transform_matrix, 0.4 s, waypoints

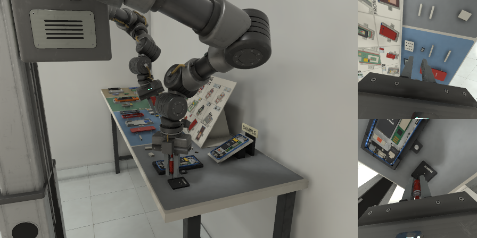R 293 -62 40, 1 0 -100, 83 -55 0, 15. L 338 348 133, 35 5 -94, -94 1 -35, 22. Base. Camera 106 -773 430, 27 92 -29, 96 -28 0
right matrix: 0.554 0.833 0.005 0.293 0.833 -0.554 0.003 -0.062 0.005 0.003 -1.000 0.040; gripper: 0.015
left matrix: 0.008 -0.938 0.346 0.338 -0.999 0.011 0.052 0.348 -0.053 -0.346 -0.937 0.133; gripper: 0.022
base: 0.000 0.000 0.000

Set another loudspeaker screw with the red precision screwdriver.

right matrix: 0.504 0.864 0.005 0.296 0.864 -0.504 0.003 -0.060 0.005 0.002 -1.000 0.035; gripper: 0.000
